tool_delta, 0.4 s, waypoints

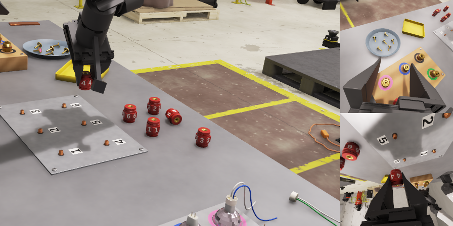R -135 372 960, -25 81 53, -90 1 -44, 27. L -430 345 1326, 78 62 -9, -11 -2 -99, 75. Camera 454, 5 40 91, 99 -12 0

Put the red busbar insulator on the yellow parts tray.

R389459573514497514495 L500500500
